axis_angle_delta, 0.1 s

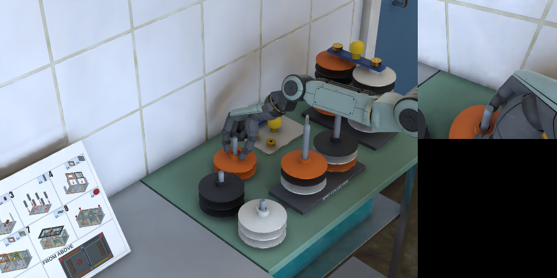R 658 278 65, -10 40 -91, 97 23 0, 19, tips 20 29 148, 20 82 150, 8 52 89, -14 48 80. Base. Camera -613 1113 1213, 70 -41 -59, -53 -85 -3

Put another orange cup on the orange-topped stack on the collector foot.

position: 0.0 -0.1 -0.4; rotation: -0.34 -0.88 -0.34 0.2; gripper: 1.5; thumb: -0.1 0.3 0.0; index: 0.0 -0.6 0.0; middle: 0.0 0.1 0.0; ring: 0.0 0.0 -0.1
base: 0.0 0.0 0.0
